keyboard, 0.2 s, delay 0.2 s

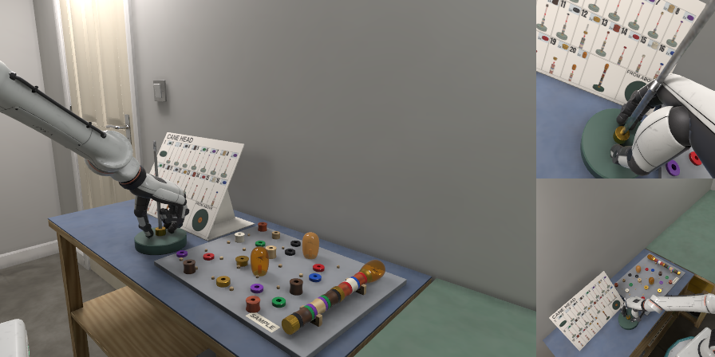R -297 378 970, -13 97 22, 74 -6 67, 38, tips 21 37 176, 33 96 178, 9 96 178, -14 57 93, -30 56 85. Base. Camera 429, 0 24 97, 100 0 0

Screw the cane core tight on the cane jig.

> q4 z2
